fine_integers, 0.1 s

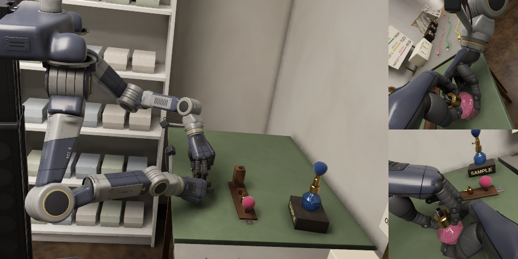R 484 -138 31, 32 76 -57, 92 -38 0, 52, tips 16 14 124, 25 81 125, 6 81 125, -10 43 55, -22 42 50. L 486 -134 70, 8 -7 -99, -10 99 -8, 22, tips 15 -29 124, 24 -66 126, 6 -65 125, -10 -41 59, -21 -40 53. Base. Camera 92 -1174 697, 31 87 -38, 95 -28 11
48407,-13846,3123,-19959,-13356,-10481,5179,1611,1437,12436,2452,8113,12547,626,8121,12548,-992,4289,5547,-2201,4199,5041,48603,-13391,7027,-1561,30584,-1156,2174,1546,-2864,12406,2391,-6562,12573,587,-6513,12479,-1005,-4109,5878,-2145,-4005,5299,0,0,0

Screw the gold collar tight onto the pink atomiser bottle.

48390,-13849,2887,-19967,-13362,-10436,3708,1649,4653,11689,2266,6517,12333,584,6530,12236,-1007,4266,5561,-2135,4116,5086,48644,-13449,6969,4681,30494,-1471,722,1439,-3699,12156,2306,-5811,12349,586,-6155,12327,-1008,-4176,5676,-2136,-4090,5164,-24,-2,2
